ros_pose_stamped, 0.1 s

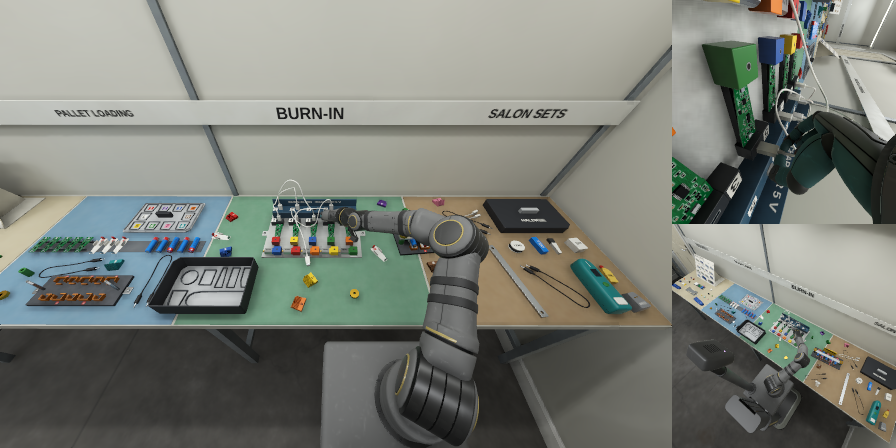R 646 180 58, 78 -3 -62, 8 100 5, 1, tips 14 28 90, 16 46 90, 6 38 53. Base. Head 0 48. Camera 16 158 699, 67 0 -74, 0 -100 0
pose: {position: {x: 0.6464, y: 0.1804, z: 0.0582}, orientation: {x: 0.047, y: 0.899, z: 0.006, w: 0.435}}
gripper: {position: 0.0008}
thumb: {thumb_x: 0.0139, thumb_y: 0.0283, thumb_z: 0.0903}
index: {index_x: 0.0158, index_y: 0.0457, index_z: 0.0901}
middle: {middle_x: 0.0057, middle_y: 0.0377, middle_z: 0.0527}
base: {forward: 0.0000, left: 0.0000, turn_left: 0.000}
head: {pan: 0.000, tilt: 0.839}

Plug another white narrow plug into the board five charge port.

pose: {position: {x: 0.6464, y: 0.1786, z: 0.0484}, orientation: {x: 0.046, y: 0.901, z: 0.003, w: 0.432}}
gripper: {position: 0.0005}
thumb: {thumb_x: 0.0152, thumb_y: 0.0349, thumb_z: 0.0874}
index: {index_x: 0.0167, index_y: 0.0385, index_z: 0.0878}
middle: {middle_x: 0.0057, middle_y: 0.0378, middle_z: 0.0527}
base: {forward: 0.0001, left: 0.0001, turn_left: 0.000}
